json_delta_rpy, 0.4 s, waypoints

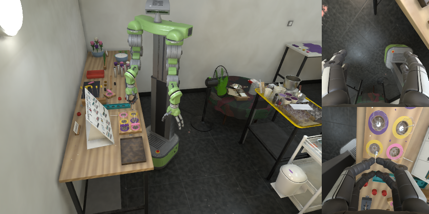R 375 5 135, 0 -1 -100, 85 -53 0, 0, tips 18 -7 147, 18 8 146, -18 7 146, -18 -7 146. L 397 429 143, 0 0 -100, 0 -100 0, 126, tips 18 74 147, 18 -74 147, -18 -74 147, -18 74 147. Base. Camera 1407 1015 1122, -67 -46 -58, -59 81 4

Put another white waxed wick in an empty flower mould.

{"right": {"position": {"x": -2.2, "y": 8.0, "z": -7.1}, "rotation": {"roll": 0.5, "pitch": -0.4, "yaw": 0.5}, "thumb": {"thumb_x": 0.0, "thumb_y": 2.3, "thumb_z": 0.1}, "index": {"index_x": 0.0, "index_y": -2.5, "index_z": -1.1}, "middle": {"middle_x": 0.0, "middle_y": -0.8, "middle_z": -0.4}, "ring": {"ring_x": 0.0, "ring_y": 0.8, "ring_z": -0.4}}, "left": {"position": {"x": 0.1, "y": -0.2, "z": 0.0}}, "base": {"forward": 0.1, "left": 0.2, "turn_left": 0.0}}
